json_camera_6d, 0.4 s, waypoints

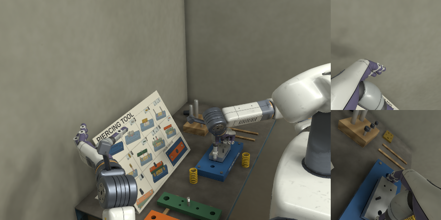R 222 163 1341, 6 89 45, 48 -42 77, 96, tips 15 -9 124, 23 102 124, 6 102 125, -10 43 56, -22 42 51. L -167 53 892, 21 -56 80, 97 3 -23, 96, tips 15 12 123, 21 -106 124, 4 -106 125, -13 -107 122, -28 -104 102. Base. Camera 1632, -6 -89 -45
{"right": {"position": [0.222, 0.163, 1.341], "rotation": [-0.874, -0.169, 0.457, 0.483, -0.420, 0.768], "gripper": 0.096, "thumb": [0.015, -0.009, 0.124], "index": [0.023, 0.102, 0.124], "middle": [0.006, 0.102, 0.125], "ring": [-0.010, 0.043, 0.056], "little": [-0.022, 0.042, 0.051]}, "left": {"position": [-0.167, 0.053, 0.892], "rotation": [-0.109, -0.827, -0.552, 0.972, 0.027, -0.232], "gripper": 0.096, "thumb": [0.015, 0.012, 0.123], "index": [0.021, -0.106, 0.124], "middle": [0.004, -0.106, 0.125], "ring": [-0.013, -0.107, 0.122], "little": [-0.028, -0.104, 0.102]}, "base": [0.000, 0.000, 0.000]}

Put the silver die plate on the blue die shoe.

{"right": {"position": [0.223, 0.168, 1.343], "rotation": [-0.874, -0.169, 0.456, 0.482, -0.422, 0.768], "gripper": 0.081, "thumb": [0.016, 0.029, 0.127], "index": [0.023, 0.080, 0.127], "middle": [0.006, 0.085, 0.126], "ring": [-0.010, 0.044, 0.055], "little": [-0.022, 0.042, 0.051]}, "left": {"position": [-0.167, 0.053, 0.891], "rotation": [-0.109, -0.826, -0.553, 0.972, 0.027, -0.232], "gripper": 0.096, "thumb": [0.015, 0.012, 0.123], "index": [0.021, -0.106, 0.124], "middle": [0.004, -0.106, 0.125], "ring": [-0.013, -0.107, 0.122], "little": [-0.028, -0.104, 0.102]}, "base": [0.000, 0.000, 0.000]}
